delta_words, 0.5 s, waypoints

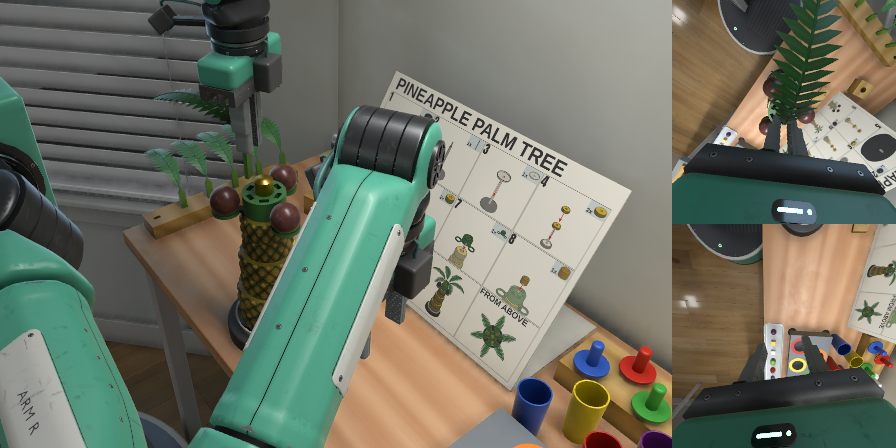R 45 486 451, 0 100 0, 63 0 77, 51. L -107 403 690, 0 100 0, 41 0 91, 10. Camera 727, 0 61 79, 100 0 0

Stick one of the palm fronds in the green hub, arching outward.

R right 0 tipaway 0 L down 7 close 10
